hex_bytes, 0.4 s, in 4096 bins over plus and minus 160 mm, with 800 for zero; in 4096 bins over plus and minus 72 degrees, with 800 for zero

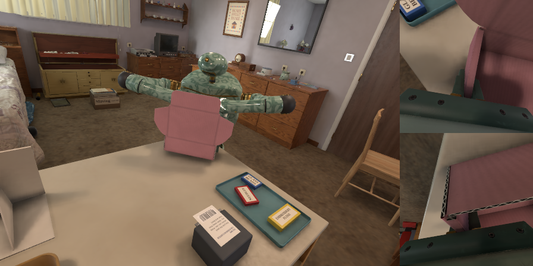R -85 509 903, -9 87 -48, 98 0 -18, 9. L 141 510 862, -8 87 -48, -98 1 17, 9. Base. Camera 550, 6 45 89, 99 -13 0

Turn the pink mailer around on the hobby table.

800800800800800800EEA8008047FE800800800EF0911B34742
